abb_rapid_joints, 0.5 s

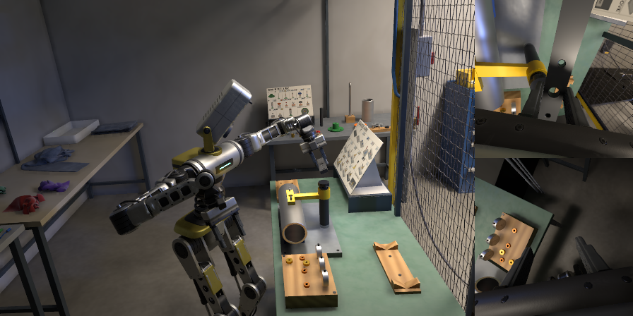R joints 92 83 -68 125 -91 93 62, 394 -338 1098, 40 0 -92, -31 -94 -14, 68. L joints 105 84 -81 125 -91 91 -19, 392 343 1099, 41 0 -91, 79 49 36, 32. Torso joints 422. Base. Camera 1091 -1166 1775, -57 74 -35, 81 58 -10
T_ROB_R: MoveAbsJ [92.5,82.7,-67.6,124.9,-91.5,92.5,61.6], vmax, fine, tool0;
T_ROB_R: g_MoveTo 68.4;
T_ROB_L: MoveAbsJ [105.4,84.2,-81.0,125.3,-90.7,90.5,-19.4], vmax, fine, tool0;
T_ROB_L: g_MoveTo 31.9;
Set_torso [422.3];
Set_base [0.0,0.0,0.0];

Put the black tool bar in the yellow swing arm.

T_ROB_R: MoveAbsJ [92.5,82.8,-67.6,125.0,-91.5,92.3,61.5], vmax, fine, tool0;
T_ROB_L: MoveAbsJ [105.5,84.1,-80.9,125.4,-90.6,90.7,-19.3], vmax, fine, tool0;
T_ROB_L: g_MoveTo 18.5;
Set_base [-57.6,-9.1,17.7];
